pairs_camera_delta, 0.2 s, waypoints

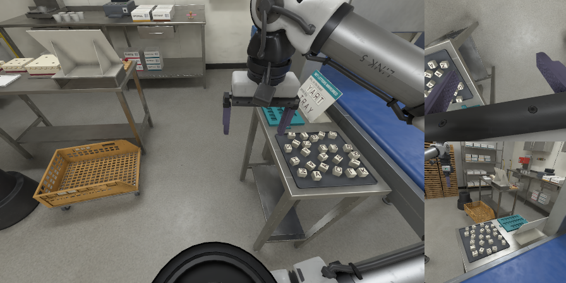R 92 -29 396, 0 70 72, -100 -2 2, 110. Base. Head 2 46. Camera 559, 0 -70 -72

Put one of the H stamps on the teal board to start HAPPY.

position x=+0 y=+0 z=+1 | base forward=+22 left=+34 turn_left=-4.1
